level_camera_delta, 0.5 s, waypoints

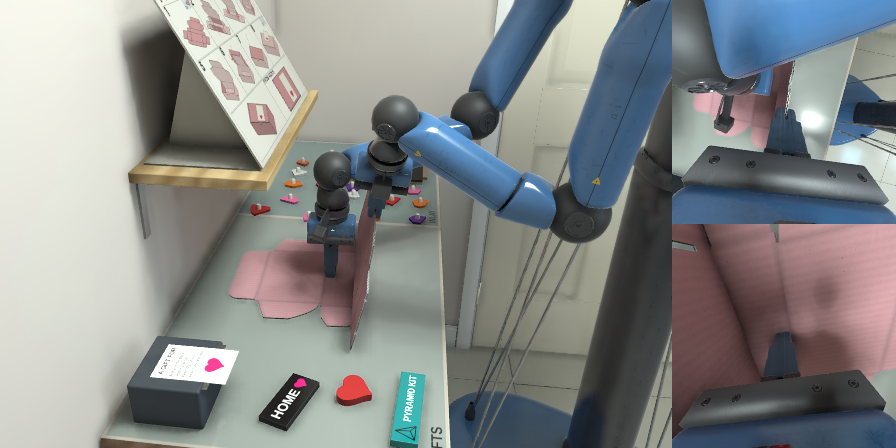R -6 689 1104, -1 100 0, -100 -1 7, 0. L 77 515 1041, -9 91 40, 99 12 -6, 2. Base. Camera 704, 0 47 88, 100 -1 0

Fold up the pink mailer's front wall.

R509498501499499500501 L556530496499500488498
